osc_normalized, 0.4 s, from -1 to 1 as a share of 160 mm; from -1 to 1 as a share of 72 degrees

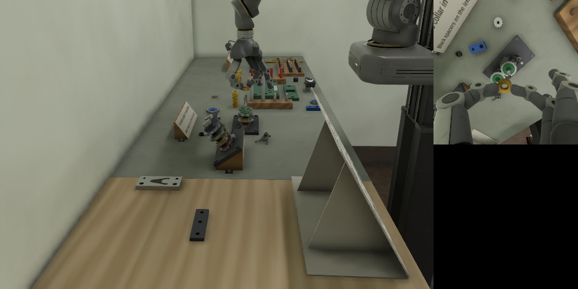R 509 -136 157, -1 1 -100, -72 -69 0, 21, tips 0 -25 159, 30 95 176, 0 19 161, -30 96 176. Base. Camera 411 1360 552, 13 -91 -38, -99 -13 -3

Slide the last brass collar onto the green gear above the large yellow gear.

[-0.003, -0.072, -0.082, -0.002, 0.003, -0.009, 0.92, 0.000, 0.000, 0.000, 0.000, 0.000, 0.000, 0.000, 0.000, 0.000, 0.000, 0.000, 0.000, 0.000, 0.000, 0.000]
